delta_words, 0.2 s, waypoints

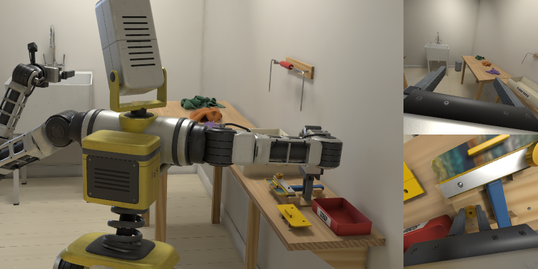R 377 647 1666, 0 100 -1, -5 1 100, 25. L -488 283 1801, 17 7 98, 98 6 -18, 110. Base. Camera 1495, 1 26 97, 100 -4 0

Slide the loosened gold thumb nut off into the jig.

R down 6 tipaway 0 open 10 L right 0 B500500500
